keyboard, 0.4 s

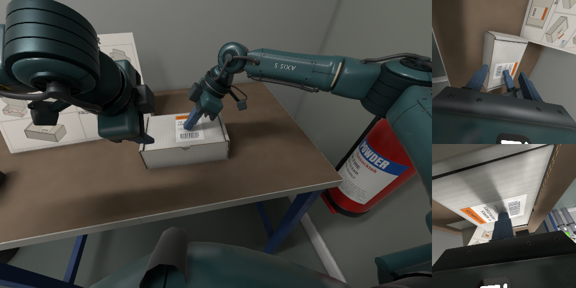R -77 319 398, -57 82 -9, 18 1 -98, 0. L -142 227 293, 0 82 57, -14 -56 81, 66. Base. Head -11 45. Camera 1210, 0 70 71, 100 0 0

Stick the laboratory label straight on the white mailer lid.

R> d3 f14 s20 L> a58 r1 s13 k10 l2 z14
